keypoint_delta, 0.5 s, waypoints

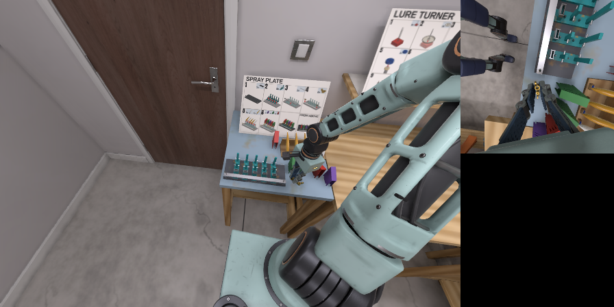R 278 665 354, 1 100 0, -31 0 95, 13. Base. Camera 741, 0 81 59, 100 0 0

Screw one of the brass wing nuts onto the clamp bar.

R466505505493500514501500489 B500500500
